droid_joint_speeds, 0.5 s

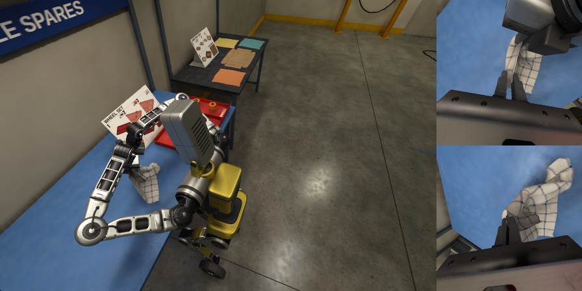R joints 121 18 -100 95 -73 67 127, 451 40 168, 27 29 -92, -70 -59 -40, 3. L joints 122 42 -86 118 -77 90 25, 393 111 215, 38 -11 -92, -74 -63 -23, 11. Torso joints 312. Base. Camera -219 475 1005, 25 -63 -74, -93 -37 0

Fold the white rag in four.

[-0.18, -0.22, -0.06, -0.33, -0.03, -0.03, -0.14, 0.98, -0.19, 0.14, -0.09, -0.05, -0.14, -0.10, -0.21, 0.95, 0.000, 0.000, 0.000, 0.000]
